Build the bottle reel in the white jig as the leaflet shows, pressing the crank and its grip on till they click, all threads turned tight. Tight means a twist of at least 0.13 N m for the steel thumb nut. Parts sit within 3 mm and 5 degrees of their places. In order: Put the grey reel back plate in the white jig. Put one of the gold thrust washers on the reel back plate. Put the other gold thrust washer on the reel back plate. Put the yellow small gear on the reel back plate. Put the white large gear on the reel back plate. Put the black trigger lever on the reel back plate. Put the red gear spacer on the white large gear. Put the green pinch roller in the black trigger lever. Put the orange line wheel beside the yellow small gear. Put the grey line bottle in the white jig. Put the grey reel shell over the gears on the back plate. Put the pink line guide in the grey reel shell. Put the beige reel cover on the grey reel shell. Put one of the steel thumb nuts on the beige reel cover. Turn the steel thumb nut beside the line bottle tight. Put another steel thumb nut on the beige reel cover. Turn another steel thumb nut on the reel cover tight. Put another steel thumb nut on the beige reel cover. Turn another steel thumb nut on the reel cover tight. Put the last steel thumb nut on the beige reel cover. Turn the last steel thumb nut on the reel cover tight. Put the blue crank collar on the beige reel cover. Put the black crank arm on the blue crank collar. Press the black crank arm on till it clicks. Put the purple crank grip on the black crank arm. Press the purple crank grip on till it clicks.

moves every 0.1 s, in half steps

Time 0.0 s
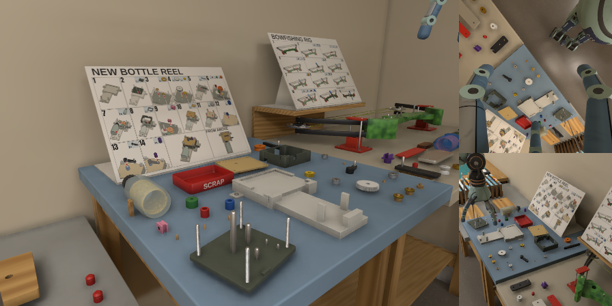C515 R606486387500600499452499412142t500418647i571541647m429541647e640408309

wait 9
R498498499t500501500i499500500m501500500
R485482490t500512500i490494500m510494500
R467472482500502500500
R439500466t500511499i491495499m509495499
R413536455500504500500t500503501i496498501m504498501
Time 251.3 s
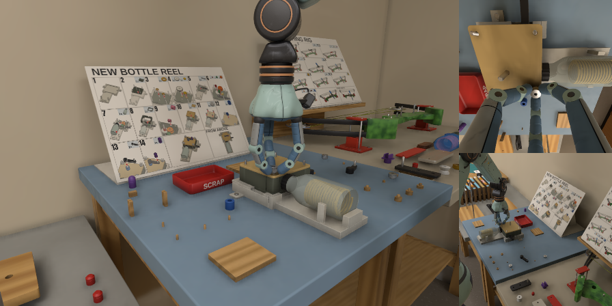C515 R522544380500600500514500401013t500485646i513507646m488507646e581419364

R500500500498618499500
R500500500500618500500
R500498500500620500500
R500498500498618499500
R500500500498618499500
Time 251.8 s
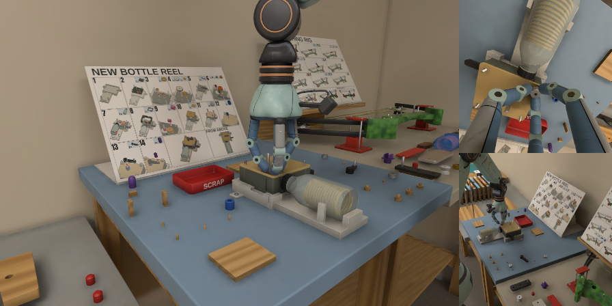C515 R522544380500600499411500455013t500485646i513507646m488507647e581419364

R500500500500616500500
R500498500500618500500
R498498499500618500500
R498500499500618500500
R498500499500618500500
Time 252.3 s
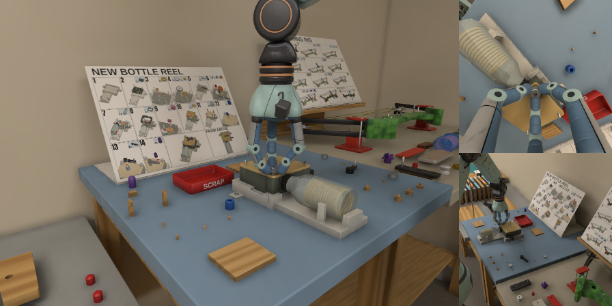C515 R522544380501600500414501551013t500485646i513507646m488507647e580419364

R500498500499618502500
R500498500499618502500
R498500499498616499500
R498500499498616499500
R500498500500620500500
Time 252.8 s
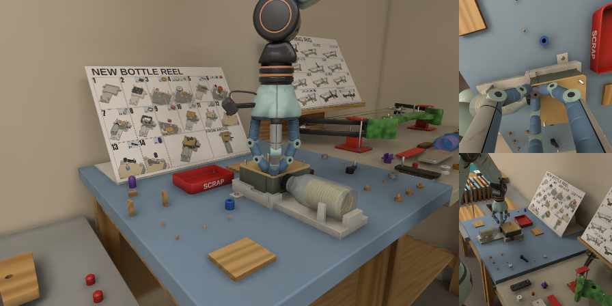C515 R522544380501600499519501598013t500485646i513507646m487507647e580419365

R500498500500620500500
R500500500500618500500
R500500500500618500500
R500498500500616500500
R500498500500610500500
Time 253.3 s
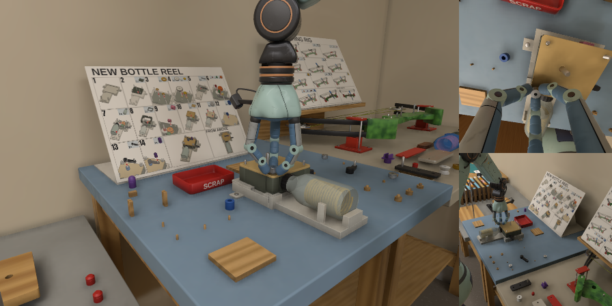C515 R522544380500600499597500525013t500485646i513507646m488507647e581419364

R500498500500568500500t500505498i494498498m505495498
R500500500500524500500
Rt500504498i495499498m504496498
hold
R500498500t500503499i497499499m503497498
Rt500501500i499500500m501499500
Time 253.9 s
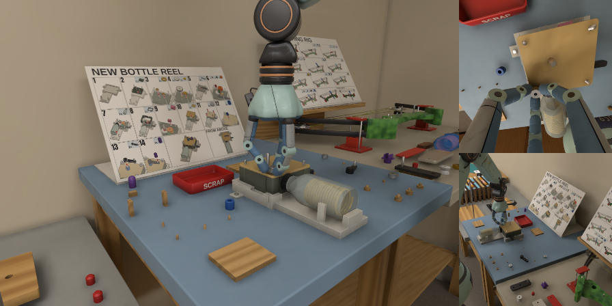C515 R522544380500600500600500495014t500485646i513508646m487507647e581419364

R500500500500492500500t500499500i501500500m499501500
R500500500500452500500t500497500i502501500m498501500
R500498500500412500500
R500498500500394500500t500499500
R500500500500390500500
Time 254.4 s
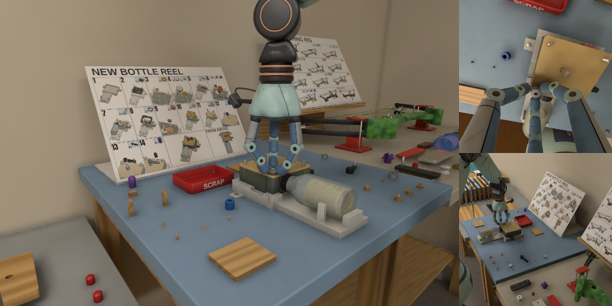C515 R521544380500600499588500548019t500482647i515509647m485508647e581419364

R500500500500388500500m498501500
R500500500500390500500
R500500500500388500500m499501500
R500500500500388500500m500501499
R500500500500390500500
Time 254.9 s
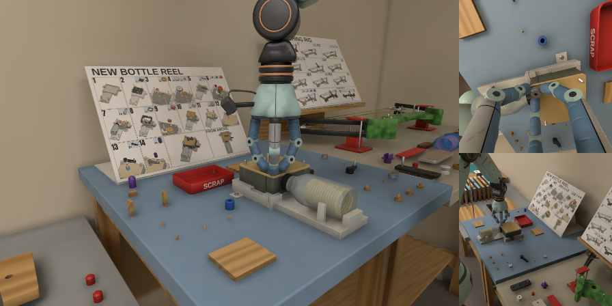C515 R521544380501600499500501600019t500483647i515509647m484509647e581419364

R500500500500392500500
R500500500500390500500
R500500500500390500500
R500500500500390500500t500499500
R500500500500388500500
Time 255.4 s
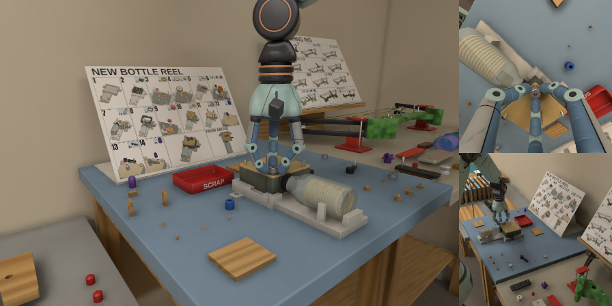C515 R522544380501600499414501550019t500482647i515509647m484509646e581419364

R500500500500390500500
R500500500500390500500
R500500500500390500500
R500500500500390500500
R500500500500390500500
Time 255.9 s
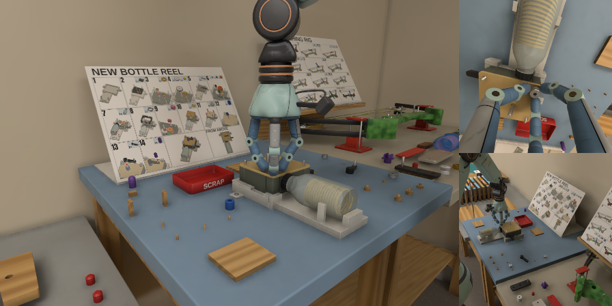C515 R522544380501600499413501450020t500482647i515509647m484509646e581419364

R500500500500390500500
R500500500500390500500
R500500500500388500500
R500500500500388500500
R500500500500390500500
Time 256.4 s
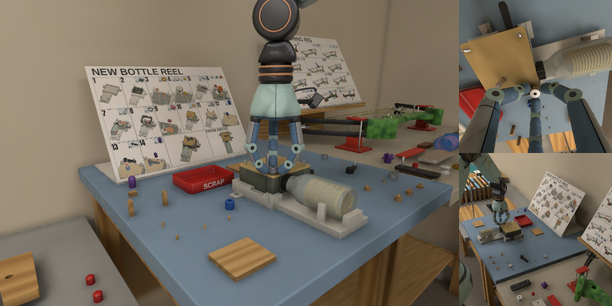C515 R522544380501600499501499400020t500482647i515509647m484509646e580419364

R500500500500390500500
R500500500499390502500
R500500500499390502500
R502500501500396500500
R500500500500436500500
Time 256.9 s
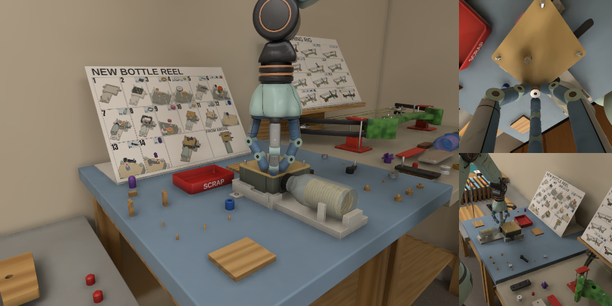C515 R522544380501600499586499448020t500482647i515509647m484509646e581419364

hold
hold
R500500500502500501500
hold
R500500500500500500500
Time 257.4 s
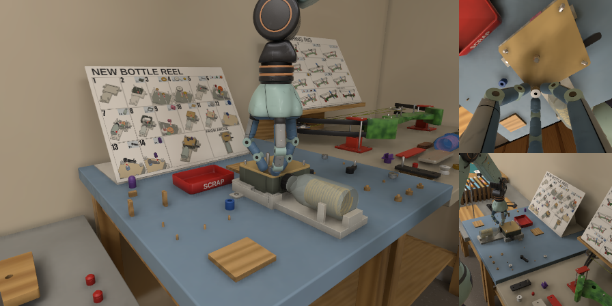C515 R521544380501600500590499457020t500482647i515509647m484509646e581419364

hold
Rt500505500i495497500m504498500
hold
R502500501500502500500t500505500i495497500m504498500
R500500500500508500500t500500499i500500499m504497500
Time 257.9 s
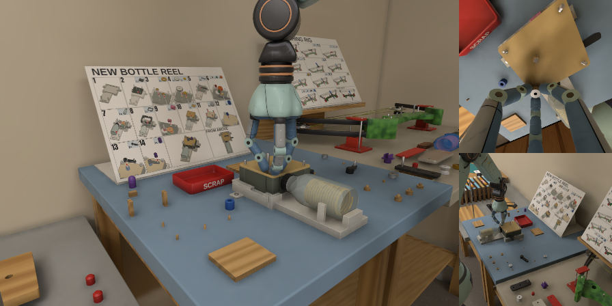C515 R522544380501600499590499457015t500485647i513508648m487508647e581419364

R500502500500522500500t500503498i495497497m503498498
R500502500500560500500t500506498i492496496m505497497
R500500500500598500500t500505498i493497497m503498497
R500500500500614500500i494497498m503497498
R500500500500616500500
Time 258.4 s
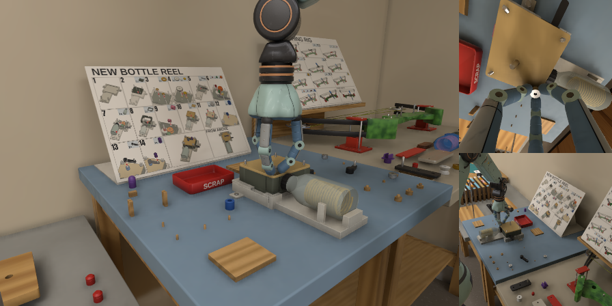C515 R522544380500600500545499411013t500485647i513507647m487508646e581419364

R500500500498616499500i493496497m504496498
R500500500498618499500t500505498m505496497
R500500500500618500500
R500500500500616500500
R500500500500616500500
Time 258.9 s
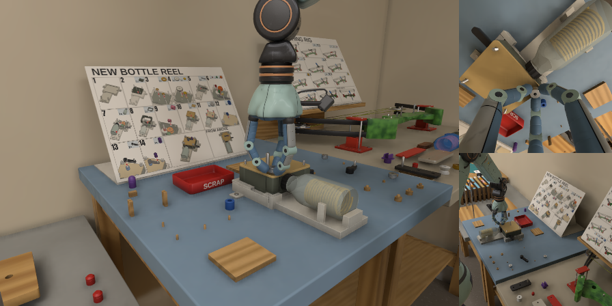C515 R522544380500600499440500420013t500485647i512507647m487508646e581419364

R500500500500618500500
R500500500500618500500
R500500500498618499500
R500500500498620499500
R502500501500620500500
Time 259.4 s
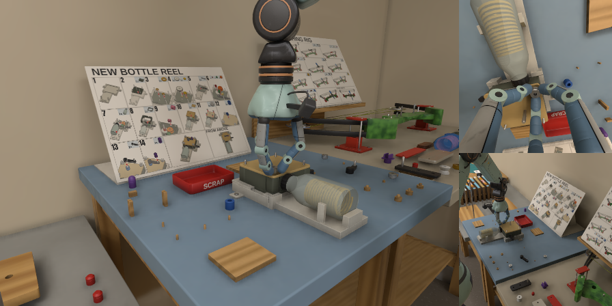C515 R521544380501600499402501520013t500485647i512507647m488508646e580419365

R500500500500618500500
R500500500500618500500m504495498
R500500500500618500500
R500500500500618500500
R500500500500616500500
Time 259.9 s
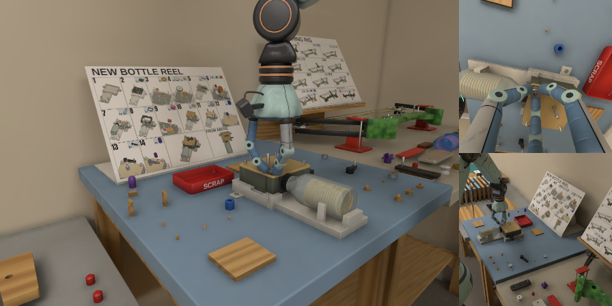C515 R522544380501600500475501597013t500485647i512507647m487507646e581419364

R500500500500618500500
R500500500500616500500
R500500500500618500500
R500500500500620500500
R500500500500618500500
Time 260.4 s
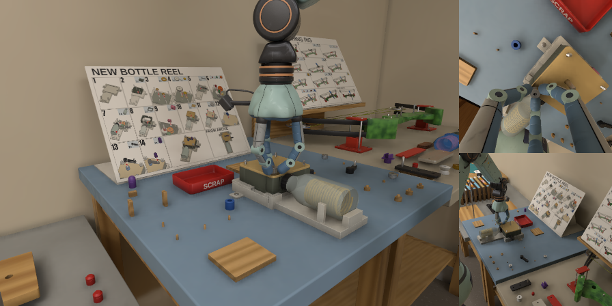C515 R522544380501600500576500565013t500485647i512507647m487507646e580419364

R500500500500618500500
R500500500500610500500
R500498500500568500500
hold
Rt500504498i495497497
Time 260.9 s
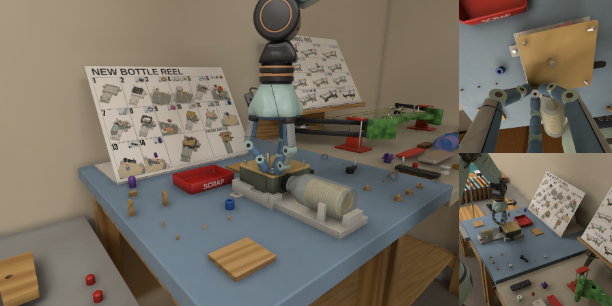C515 R522544380501600499600499496013t500485647i512507647m487507646e581419364

R500500500500500500500i496497498m504496498
Rt500503499i497498498m503497498
Rt500501500i499499500m501499500
R500500500500492500500t500499500i501501500m499501500
R498500499500452500500t500497500i502502500m497502500
R498500499500412500500
R500500500500394500500
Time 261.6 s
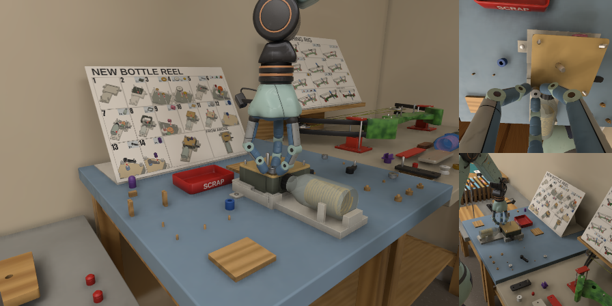C515 R521544380501600499595499530019t500482647i514509647m485509647e580419364

R500500500500390500500i502500500
R500500500500390500500
R500502500500392500500
R500502500500390500500i500500499
R500500500500390500500
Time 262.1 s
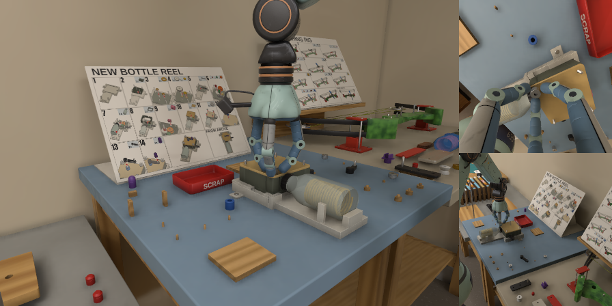C515 R521544380501600500522500597021t500482647i516509647m484509647e580419364

R500500500500390500500
R500500500500390500500
R500500500500390500500
R500500500500392500500
R500500500500390500500
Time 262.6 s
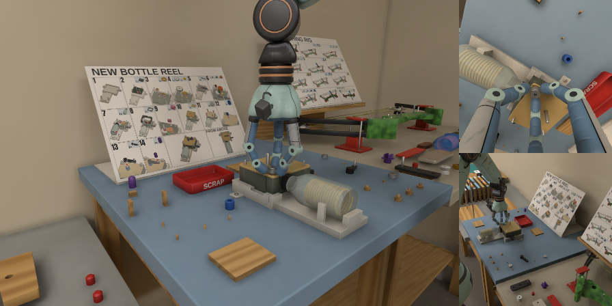C515 R522544380501600500427501568020t500482647i516509646m484509647e580419364

R500500500500390500500
R500500500500388500500
R500500500500390500500
R500500500500392500500
R500500500500390500500
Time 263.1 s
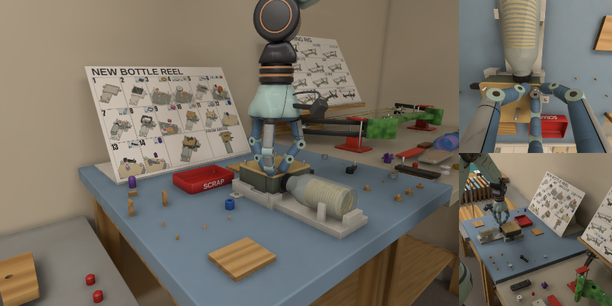C515 R522544380500600499404500471020t500482647i516509646m484509647e580419364

R500500500500390500500
R500500500500390500500
R500500500500388500500
R500500500500390500500
R500500500502390501500
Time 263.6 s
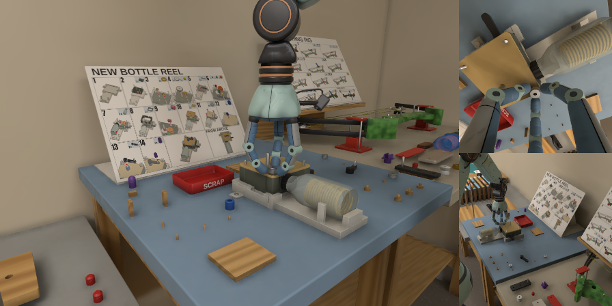C515 R522544380501600499477499403020t500482647i516509646m484509647e580419365

R500500500502390501500
R500500500500390500500
R500500500500398500500
R500500500500438500500
R500500500500478500500
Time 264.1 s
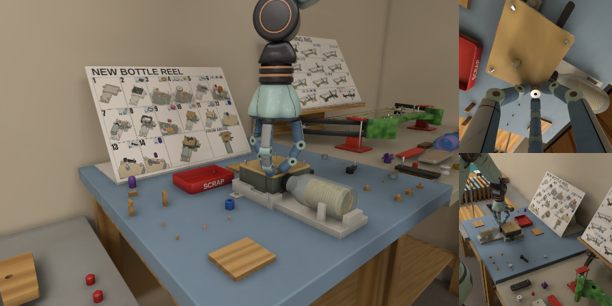C515 R522544380501600499562499421020t500482647i516509646m484509647e580419364

hold
hold
Rt500506500i496498500m504497500
R500498500500502500500
R500498500500508500500t500506500i496498500m504497500
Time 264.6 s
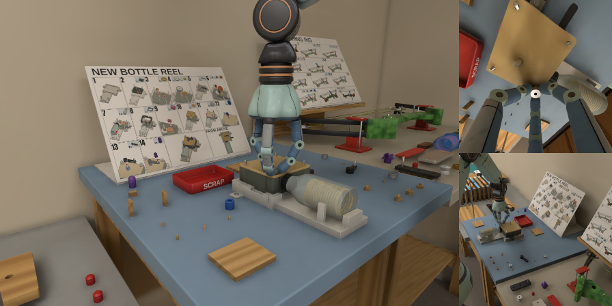C515 R521544380501600499562499422015t500485648i514508647m486508647e580419364

R500500500500522500500t500501499i500499500
R500500500500560500500t500505497i495497497m505497497
R500500500500598500500t500506496i493496496m506497496
R500500500500616500500i493497497m505497497
R500500500500618500500t500505498i493498497
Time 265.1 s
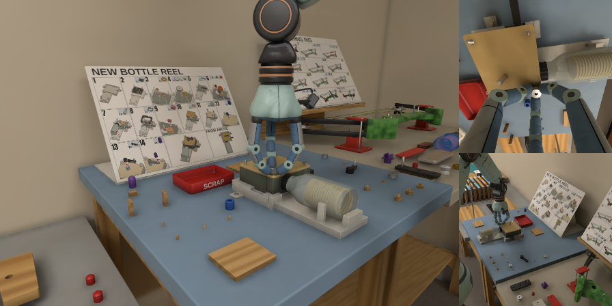C515 R521544380500600500491500400013t500486646i514507647m488507646e580419364

R500498500500618500500
R500498500500618500500
R500500500498618499500
R500500500498618499500
R498498499500618500500
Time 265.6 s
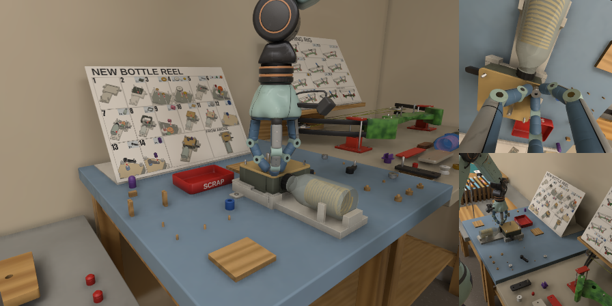C515 R522544380501600499406501465013t500486647i514507647m488507646e580419365

R498498499500618500500
R498500499500618500500
R498500499500618500500
R498498499500618500500
R498498499500618500500
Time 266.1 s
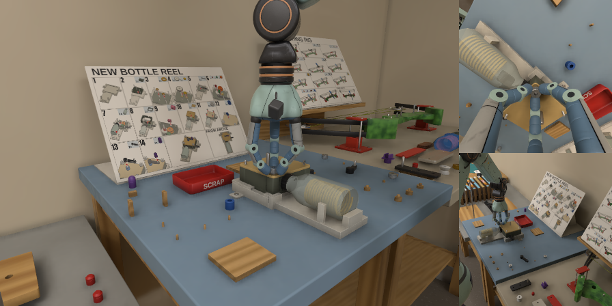C515 R522544380501600499428501569013t500486647i513507646m487507646e580419364

R497498501500618500500
R497500501500618500500
R500500500500620500500
R500498500500618500500
R500498500500618500500i493501497m504493497
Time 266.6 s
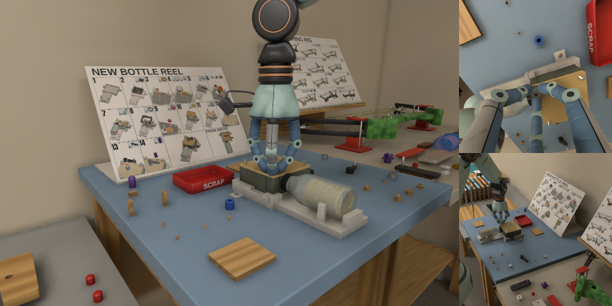C515 R521544380501600499519501598013t500486647i514505646m488510647e580419364

R500500500500620500500
R500500500500620500500
R500500500500618500500m502491497
R500500500500618500500
R502500501500612500500
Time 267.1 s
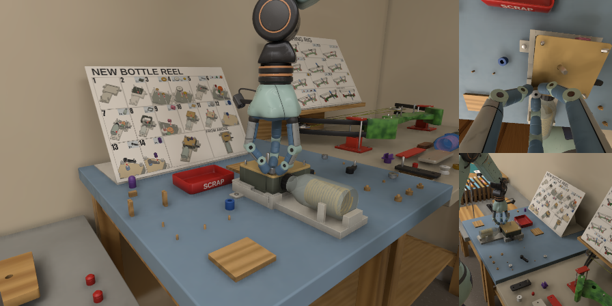C515 R521544380500600499599500515013t500487647i514505646m487508647e580419365

R501500498500568500500
R501500498500524500500i492502498m506495497
hold
Rt500503499m506498498
hold
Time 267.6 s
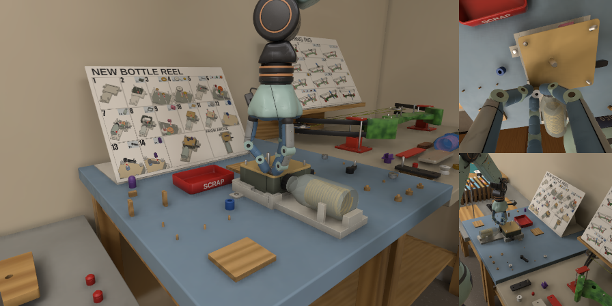C515 R521544380500600499600500494013t500487647i514508646m487505646e581419364

Rt500502499i496499499m503499499
R500500500500498500500t500500499i500499500m499500500
R500500500500472500500t500498500i502501500m498501500
R500500500500432500500t500497500i502501500m497501500
R500500500501406498500
R500500500503398499500
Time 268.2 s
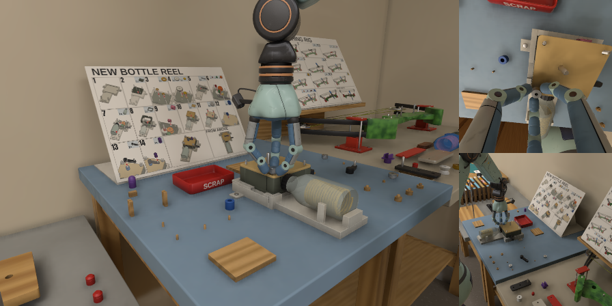C515 R521544380501600499593499538018t500484647i516509647m484506647e580419364

R500502500500398500500i499500500
R502502501500398500500t500499500i499500500m501501500
R502500501500396500500
R500500500500396500500t500499500m501502500
R500500500500398500500t500499500
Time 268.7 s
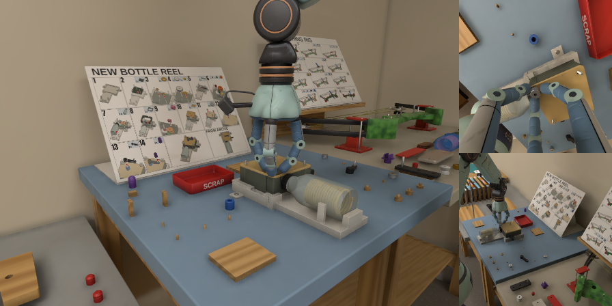C515 R522544380501600500521500598019t500483647i515509647m484508647e580419364

R500500500500398500500
R500500500500426500500
R500500500500466500500
hold
hold
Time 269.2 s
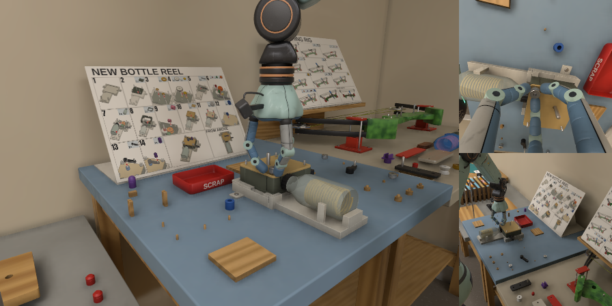C515 R522544380500600500467500594019t500482647i515509647m484509647e581419364

Rt500505500i495497500m505498500
R498500499
Rt500505500i495497500m505498500
Rt500502499i498498498m503498498
Rt500508495i490494493m511493493
R500502500t500514492i482489488m519489488
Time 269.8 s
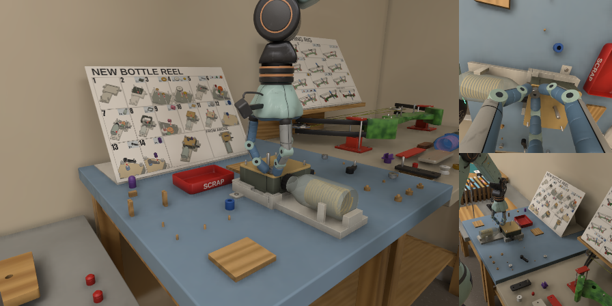C515 R522544380501600500467500595014t500485647i512507647m486508647e580419364

Rt500517490i478487485m522487485
Rt500514493i482490489m518489488
Rt500511495i486492492m515491491
hold
R500500500500504500500
R500500500500520500500t500512494
R500500500500536500500
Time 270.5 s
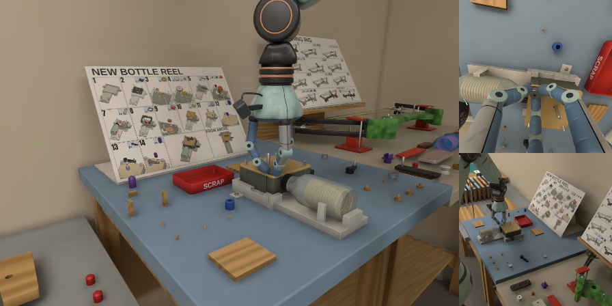C515 R522544380501600500474500596011t500486646i511507646m488508646e580419364

R500500500500544500500
R498500499500544500500m513488491
R498500499500544500500
R500500500500542500500t500513494i483493491m512486491
R500500500500542500500t500514492i480493488m514484489
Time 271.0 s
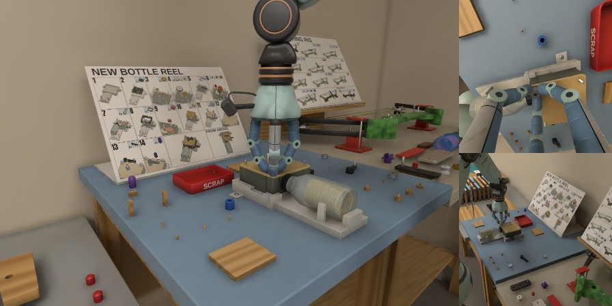C515 R522544380501600500514500599012t500486646i513505646m490510646e580419364

R498500499500544500500t500516492i478492487m515483488
R498500499500544500500t500517491i477492486m516482487
R500500500500544500500
R500500500500544500500m515481487
R498500499500540500500
